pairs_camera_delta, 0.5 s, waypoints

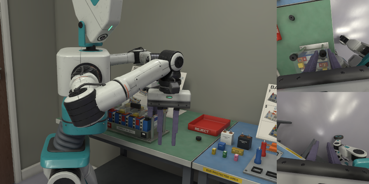R 91 157 927, -2 97 24, -100 -5 8, 32. L 70 102 1395, -3 97 24, -57 18 -80, 38. Base. Camera 1399, 3 -97 -24

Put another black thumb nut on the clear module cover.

R: position x=+0 y=+0 z=+0 rotation rx=+0.0 ry=+0.0 rz=+0.0 | L: position x=-3 y=-55 z=+4 rotation rx=-0.1 ry=+1.0 rz=+0.2 grip=+6 | base forward=+0 left=+0 turn_left=+0.0
